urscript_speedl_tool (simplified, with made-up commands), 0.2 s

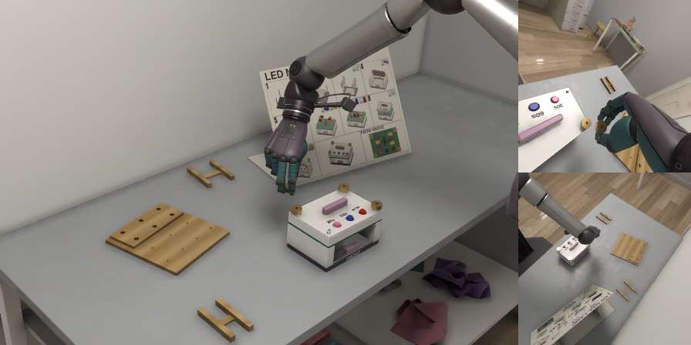R 91 738 1259, -1 100 1, -34 1 -94, 17, tips 15 29 124, 24 62 125, 6 61 126, -11 43 56, -22 42 51. Base. Camera 891, 2 49 87, 100 -3 0

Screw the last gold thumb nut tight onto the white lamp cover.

speedl(in_tool([0.174, 0.110, 0.004, 0.01, 0.02, -0.95]), a=5)
rq_move(249)
set_thumb([0.000, 0.000, 0.000])
set_index([0.000, 0.000, 0.000])
set_middle([0.000, 0.000, 0.000])
set_ring([0.000, 0.000, 0.000])
set_little([0.000, 0.000, 0.000])
set_base([0.000, 0.000, 0.00])
